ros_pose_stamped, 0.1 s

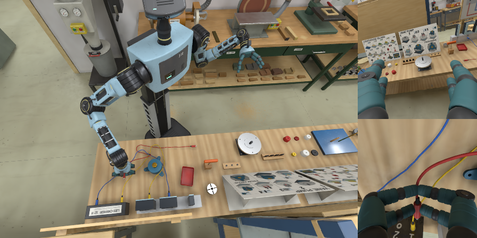R 226 -521 65, -1 -16 -99, 60 79 -13, 0, tips 19 -4 108, 19 6 107, -19 11 108, -19 -11 108. L 360 399 362, 75 -59 -31, -66 -72 -22, 112, tips 19 66 131, 19 -66 131, -19 -66 131, -19 66 131. Base. Camera 589 -459 1051, -35 37 -86, 71 70 1
right_pose: {position: {x: 0.2257, y: -0.5213, z: 0.0654}, orientation: {x: 0.318, y: 0.945, z: -0.078, w: 0.022}}
right_gripper: {position: 0.0000}
right_thumb: {thumb_x: 0.0186, thumb_y: -0.0042, thumb_z: 0.1075}
right_index: {index_x: 0.0186, index_y: 0.0060, index_z: 0.1074}
right_middle: {middle_x: -0.0186, middle_y: 0.0107, middle_z: 0.1078}
right_ring: {ring_x: -0.0186, ring_y: -0.0109, ring_z: 0.1078}
left_pose: {position: {x: 0.3604, y: 0.3994, z: 0.3616}, orientation: {x: 0.729, y: -0.353, z: 0.573, w: 0.126}}
left_gripper: {position: 0.1117}
left_thumb: {thumb_x: 0.0186, thumb_y: 0.0661, thumb_z: 0.1310}
left_index: {index_x: 0.0186, index_y: -0.0661, index_z: 0.1310}
left_middle: {middle_x: -0.0186, middle_y: -0.0661, middle_z: 0.1310}
left_ring: {ring_x: -0.0186, ring_y: 0.0661, ring_z: 0.1310}
base: {forward: 0.0000, left: 0.0000, turn_left: 0.000}

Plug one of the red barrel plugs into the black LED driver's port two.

right_pose: {position: {x: 0.2432, y: -0.5905, z: 0.0525}, orientation: {x: 0.341, y: 0.940, z: -0.025, w: 0.006}}
right_gripper: {position: 0.0004}
right_thumb: {thumb_x: 0.0186, thumb_y: 0.0053, thumb_z: 0.0994}
right_index: {index_x: 0.0186, index_y: -0.0086, index_z: 0.0943}
right_middle: {middle_x: -0.0186, middle_y: -0.0056, middle_z: 0.0940}
right_ring: {ring_x: -0.0186, ring_y: 0.0045, ring_z: 0.0951}
left_pose: {position: {x: 0.3607, y: 0.3990, z: 0.3616}, orientation: {x: 0.729, y: -0.353, z: 0.572, w: 0.126}}
